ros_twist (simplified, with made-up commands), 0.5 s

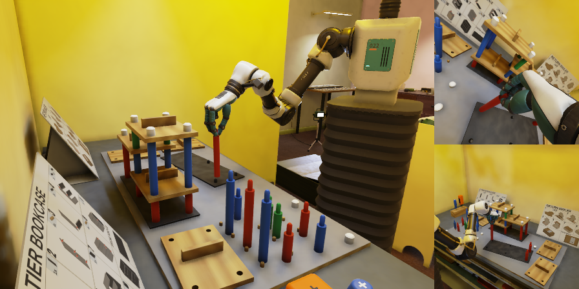R 504 -398 204, 8 -3 -100, 89 -44 8, 0, tips 15 39 124, 25 56 126, 6 51 125, -10 43 56, -22 41 51. Base. Camera 1281 143 450, -79 -54 -30, -57 82 1

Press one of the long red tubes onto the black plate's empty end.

twist: {linear: {x: 0.000, y: 0.001, z: -0.002}, angular: {x: -0.01, y: -0.01, z: 0.00}}
gripper: {position: 0.000}
thumb: {thumb_x: 0.000, thumb_y: 0.000, thumb_z: 0.000}
index: {index_x: 0.000, index_y: 0.000, index_z: 0.000}
middle: {middle_x: 0.000, middle_y: 0.000, middle_z: 0.000}
ring: {ring_x: 0.000, ring_y: 0.000, ring_z: 0.000}
little: {little_x: 0.000, little_y: 0.000, little_z: 0.000}
cmd_vel: {linear: {x: 0.000, y: 0.000}, angular: {z: 0.000}}
